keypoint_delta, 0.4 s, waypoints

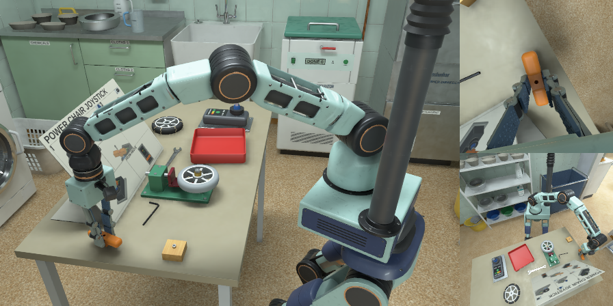R -327 670 716, 0 100 -2, -46 -2 -89, 24. Base. Camera 712, -1 52 85, 100 2 0

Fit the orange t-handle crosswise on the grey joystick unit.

R510410510496500491504500509 B500500500
